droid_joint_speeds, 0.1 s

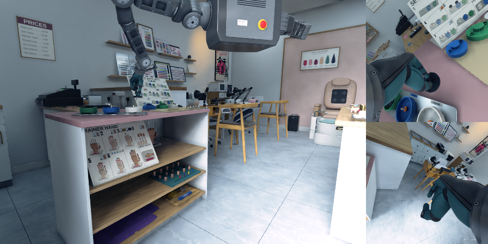R joints 98 70 -75 110 76 -82 40, 544 -332 1259, 1 0 -100, 100 -1 1, 11, tips 17 29 107, 17 65 108, 7 44 74, -10 40 66. L joints 58 109 -100 129 20 -39 88, 329 509 918, 0 1 -100, -89 -45 0, 3, tips 15 -34 124, 16 -60 125, 7 -45 63, -10 -43 56. Torso joints 427. Base. Camera -900 531 916, 96 -25 -15, -25 -97 0

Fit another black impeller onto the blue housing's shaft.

[0.00, 0.00, 0.00, 0.00, 0.00, 0.00, 0.00, 0.89, 0.000, 0.000, 0.000, 0.000, 0.000, 0.000, 0.000, 0.000, 0.000, 0.000, 0.000, 0.000, -0.08, 0.39, -0.06, -0.21, 0.03, 0.37, 0.06, 1.00, 0.000, 0.000, 0.000, 0.000, 0.000, 0.000, 0.000, 0.000, 0.000, 0.000, 0.000, 0.000, 0.000, 0.000, 0.000, 0.00]
